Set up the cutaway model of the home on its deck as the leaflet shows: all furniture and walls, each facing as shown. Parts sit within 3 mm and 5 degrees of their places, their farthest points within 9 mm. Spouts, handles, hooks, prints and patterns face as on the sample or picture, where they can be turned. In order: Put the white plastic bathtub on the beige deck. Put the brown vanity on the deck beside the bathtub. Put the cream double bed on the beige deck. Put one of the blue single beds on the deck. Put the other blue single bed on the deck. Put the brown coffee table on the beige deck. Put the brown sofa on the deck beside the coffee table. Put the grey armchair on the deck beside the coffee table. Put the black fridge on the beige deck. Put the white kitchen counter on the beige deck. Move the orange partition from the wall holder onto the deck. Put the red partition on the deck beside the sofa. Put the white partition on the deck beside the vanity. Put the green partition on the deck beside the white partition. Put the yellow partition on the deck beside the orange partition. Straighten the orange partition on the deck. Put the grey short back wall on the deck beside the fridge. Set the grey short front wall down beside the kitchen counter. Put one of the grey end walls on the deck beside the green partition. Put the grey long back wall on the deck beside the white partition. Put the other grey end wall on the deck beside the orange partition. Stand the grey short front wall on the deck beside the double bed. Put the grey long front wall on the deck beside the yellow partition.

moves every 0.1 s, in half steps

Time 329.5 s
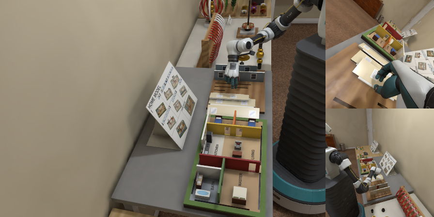C539 R576748599500600499474499403014t515533624i523561625m506561625r490541566l479539560e649698662

R503520501
R502506499
hold
hold
R500510500502502499500
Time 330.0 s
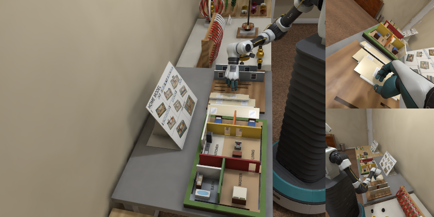C539 R576751599500600500474499403014t515533624i523561625m506561625r490541566l479539560e650699661

R500522500
R502528499
R502524496
R501516497
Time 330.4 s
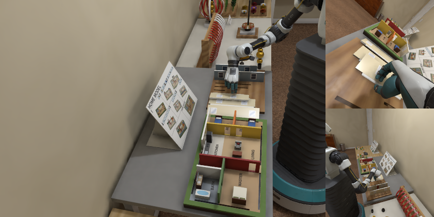C539 R576757600500600500473500404014t515533624i523561625m506561625r490541566l479539560e651701658

R501510502
R504504517
R509502530
R510500542
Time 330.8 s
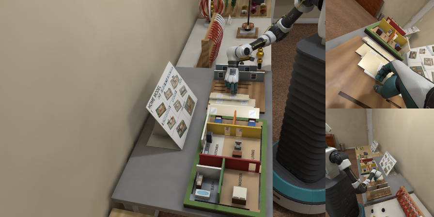C539 R577758603500600500473500404014t515533624i523561625m506561625r490541566l479539560e652699661

R505498545
R495498545
R484500540
R472498534
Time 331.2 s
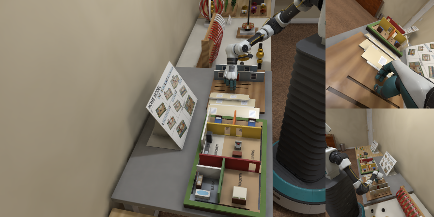C539 R576759612500600500473500404014t515533624i523561625m506561625r490541566l479539560e650692670

R464498529
R461496525
R458498524
R458496524
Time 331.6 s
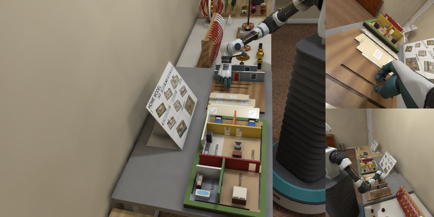C539 R568759618500600500473500404014t515533624i523561625m506561625r490541566l479539560e644690669

R458496524
R460496523
R462498522
R463498521
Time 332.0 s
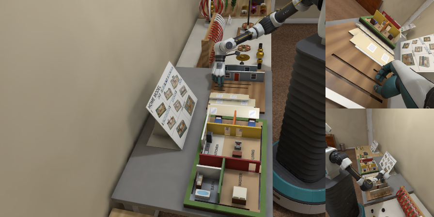C539 R560759623501600500474500404014t515533624i523561625m506561625r490541566l479539560e638690666

R466498518
R481496511
hold
hold
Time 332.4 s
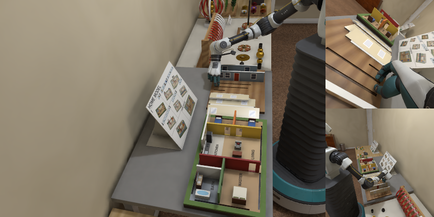C539 R555759626501600500473500404014t515533624i523561625m506561625r490541566l479539560e634690663

hold
hold
hold
R501482497t500494500i500506500m500507500
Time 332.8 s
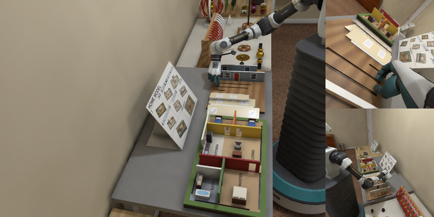C539 R555759626500600500473500404014t515532624i523561625m506561625r490541566l479539560e635690663

R505466494t500482500i500518500m500519500
R522456475498500501500t500471500i500529500m500526500
R543460453497500502500t500472500i500528500m500527500
R560470432492500503500
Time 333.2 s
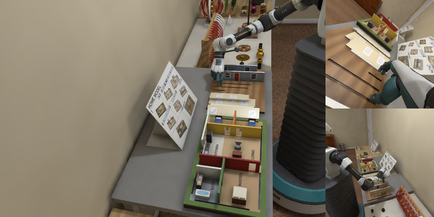C539 R560751620499600499473499404075t515502625i523593625m507592626r490541566l479539560e637686669

R570482422491500501500
R574490417490500502500
R572494418490500502500
R572496418490500502500
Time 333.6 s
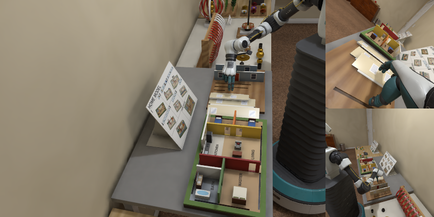C539 R575749603497600492474491404084t515497624i523596625m507596625r490541566l479539560e647690671

R572498418491500501500
R570504422492500503500
R562512428492500503500
R546520446
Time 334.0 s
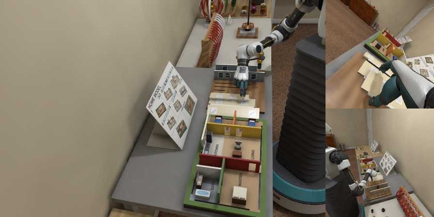C539 R589751588495599486473485405084t515498625i523596625m507596625r490541566l479539560e661701661

R528526466496500501500
R511518485
hold
hold
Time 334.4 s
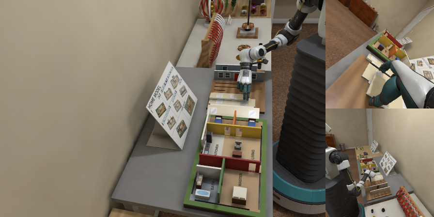C539 R591754585495599485474484405084t515498625i523596625m507596625r490541566l479539560e666705656

hold
hold
R501508497502500499500
R501518497
R501520497
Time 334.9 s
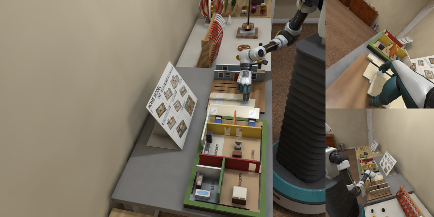C539 R591756585496599485473485405084t515498625i523596625m507596625r490541566l479539560e666706654

R501514497
R501508497
hold
hold
Rt500506500i500493500m500494500
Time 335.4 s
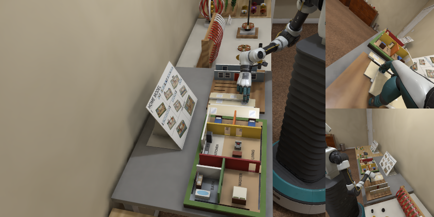C539 R591758585496599485473485405084t515497624i523596625m507596625r490541566l479539560e666707653

Rt500512500i500488500m500488500
Ri500494500
Rt500504500i500495500m500495500
Rm500499500r500500499
Rt500507500i500495500m500497499r500500498l500500498
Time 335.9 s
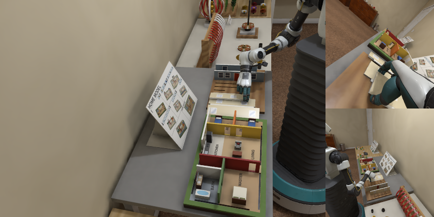C539 R591759585496599485474485405067t515505624i523586625m507587625r490541566l479539560e666707653

Rt501513500i500494500m500495499r500500497
Rt501514500i500494500m500494499r500500497l500500497
Rt501514499i500492500m500493499r500500497
Rr500500497l501500497
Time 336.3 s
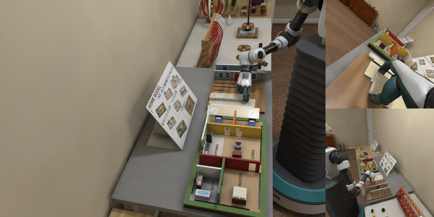C539 R591758585496599485473485405065t515506624i524586625m507586625r490540562l479539556e666707653

Rt501514500r500500497
Ri499492500r500500497l501501498
Rr499500497l500500498
R502500506
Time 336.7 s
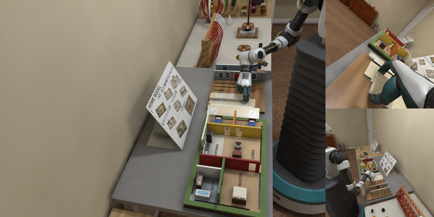C539 R591758585496599485473485405065t515506625i524586625m507586625r490540559l479540553e666707653

R504500517r500501498l500500498
R507500531
R508500540
R509500545r499501499l500501499
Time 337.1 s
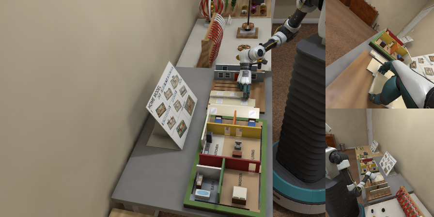C539 R592758592496599485474485405065t515506625i524586625m507586625r490541557l479540552e666702661

R509500548
R502502545503498498500
R489502540508498497500r500502499l500501499
R475504534512500496500
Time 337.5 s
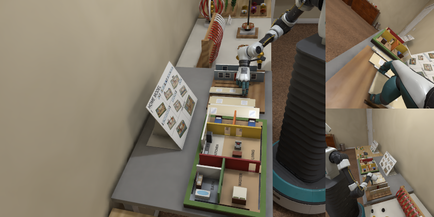C539 R592759601497599489474488404065t515506625i524586625m507586625r490543556l478541551e663694671

R467506530515500497500
R464506525515500497500
R458504524512500496500
R457504522509500499500
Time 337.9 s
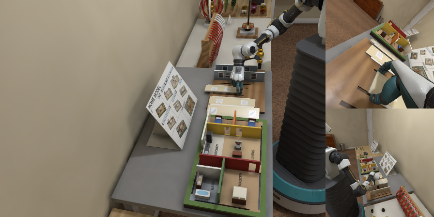C539 R585760607500600498474498404065t516506625i524586625m507586625r490543556l478542550e657694669

R453502520504500499500
R453500516t498514499m499494500
R453500513
R454500510
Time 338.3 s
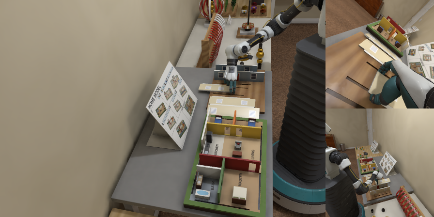C539 R576760610501600499474500404065t516506624i523586625m506586625r490543556l478542550e650694667

R456500511
R467500508
hold
R494500499
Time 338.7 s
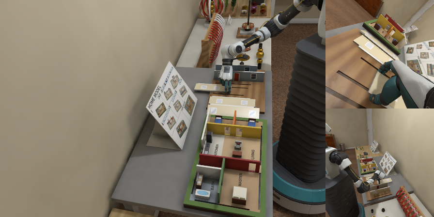C539 R570760612500600499474500404065t516506624i523586625m506586625r490543556l478542550e646695665

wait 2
Rt498510500i500494500m500495500
Rt499503500i500498500m500498500
Rt500499500i500501500m500501500
Rt500497500i500503500m500503500
Rt500496500i500505500m500505500
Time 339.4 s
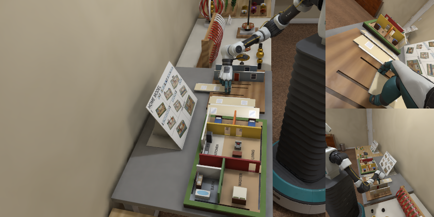C539 R570760612500600499474499404070t516503624i523588625m506587625r490543556l478542550e646695665

R499496498t500486499i500512500m500517499r500498504l500499503
R496490501t499489500i500510500m500518499r500499503
R485482503t499494500i500508500m500511499r500498506l501498506
R461482510m500501500r500499504l501499503
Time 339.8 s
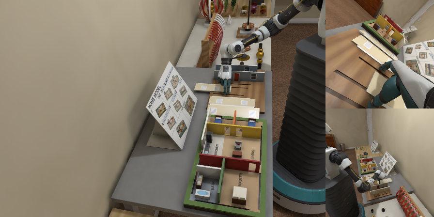C539 R568758613500600499474499403096t515492624i524601625m506605625r490541561l478540555e645694665

R438488519m500497501r500500504
R424496524503502501500r500500502l500500502
R421498526r500500502
R419496527r500500502
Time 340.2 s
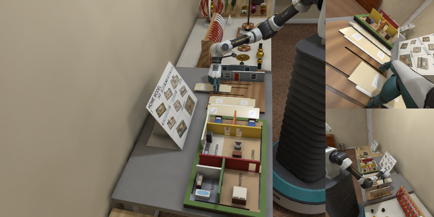C539 R552758618500600500473500404094t515492624i524601626m506602626r490541564l478539558e634694658

R422494525r500500502l500500502
R438494519r500499501
R454496515501502502500r500499501l501500501
R477496509
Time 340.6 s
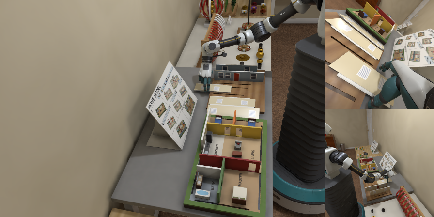C539 R540758622500600500472500404094t515492624i524601626m506602626r490540566l479539559e622691648

R494496502
hold
hold
hold
hold
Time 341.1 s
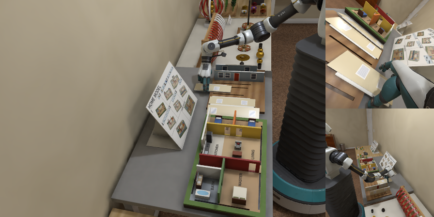C539 R540758622500600500472500404094t515492624i524601626m506602626r490540566l479539559e621690647

R504494499
hold
hold
hold
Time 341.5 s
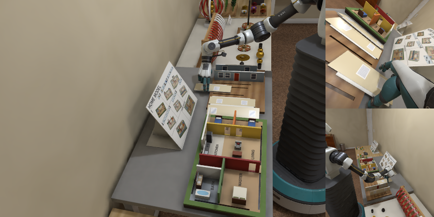C539 R540758622500600500472500404094t515492624i524601626m506602626r490540566l479539559e621691648

R502506499
R503514501499500498500
R503518501
R502512499
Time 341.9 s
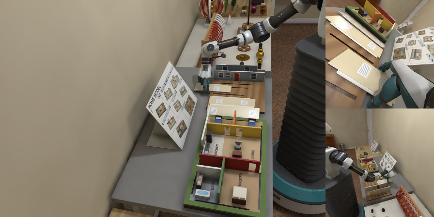C539 R540761623501600500472500404094t515492624i524601626m506602626r490540566l479539559e620691646

R503506498
hold
hold
hold
R502496499t500505500i500495500m500496500
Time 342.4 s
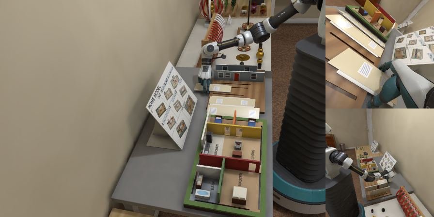C539 R540762623500600500472500404094t515493624i524601626m506601626r490540566l479539559e620691645

R502496499500502500500
Rt500505500i500496500m500496500
Rt500505500i500496500m500496500
Rt500505500i500496500m500495500
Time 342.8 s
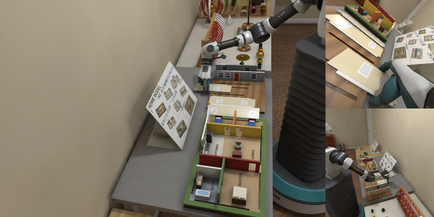C539 R540762623501600500471500404080t515500624i523594626m506596626r490540566l479539559e620691645

Rt500505500i500496500m500495500
Rt500505500i500496500m500495500
Rt499500500i500501500m500495500
Rt500505500i500499500m500498499
Rt500517500i500494500m500494499r500500498l500500498
Rt501527499i499488501m500489499r500500497
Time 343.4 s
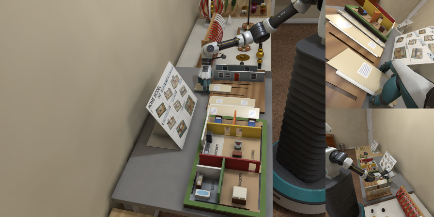C539 R540762623501600500471500404074t515503624i524592625m506592625r490540566l479539559e620691645

Rl501499497
Rm500488499l501499497
Rt501523498l501499497
Ri500488500
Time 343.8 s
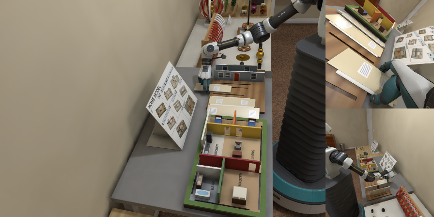C539 R540762623501600500472500404072t515505625i523592626m506592625r490540563l479538555e620691645

hold
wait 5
R502484499
R502472499
R503460501
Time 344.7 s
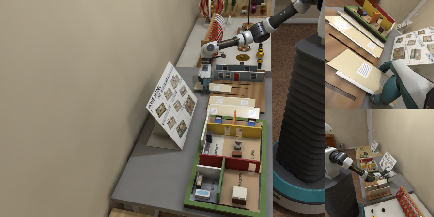C539 R540759623500600500472500404072t515505624i524592626m506592625r490540563l479538554e620691646

R504458499
R504468499
hold
hold
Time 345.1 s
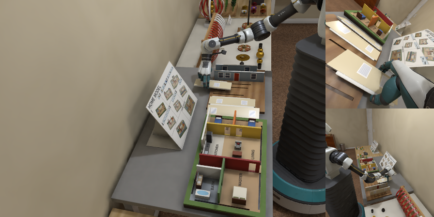C539 R540754623500600500471500404072t515505624i524592626m506592625r490540563l479538554e622690650

hold
R502480499
R504460502500498500500
R513436508499490498500
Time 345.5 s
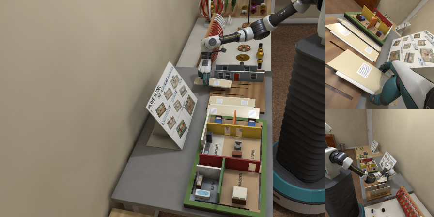C539 R540750623501600500473500404072t515505624i524592626m506592625r490540563l479538554e622689652

R525426515499482498500
R536436524501472497500
R542452529501466497500
R545468530501462497500
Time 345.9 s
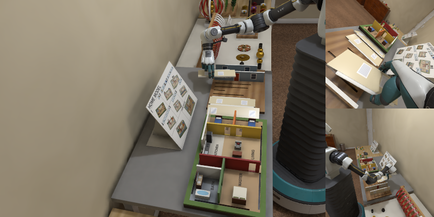C539 R547738628502600500493500400072t515505624i524592626m506592625r490540563l479538554e623683661

R545474530502462496500
R545478530502462496500
R545476530502462496500
R546476531502462496500
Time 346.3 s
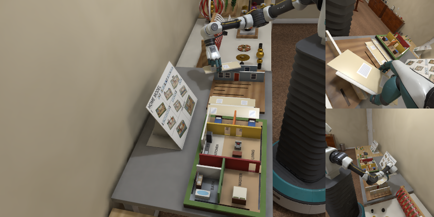C539 R556734634503600502520502402072t515505624i524592626m506592625r490540563l479538554e624678667

R547476529502462496500
R544478528502464496500
R541480528502466496500
R532482522502474499500
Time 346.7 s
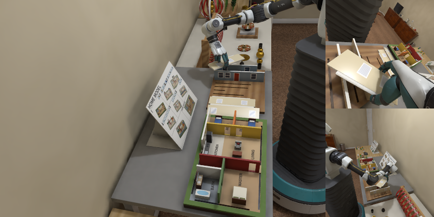C539 R564731641505600505544502410072t515505624i524592626m506592625r490540563l479538554e625673672

R525486515502482499500
R513490505502490499500
hold
hold
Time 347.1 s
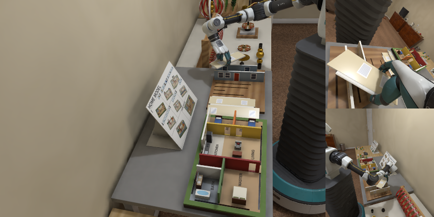C539 R566729642504600506549503413072t515505624i524592626m506592625r490540563l479538554e626671674

hold
hold
B502501504
B507504515
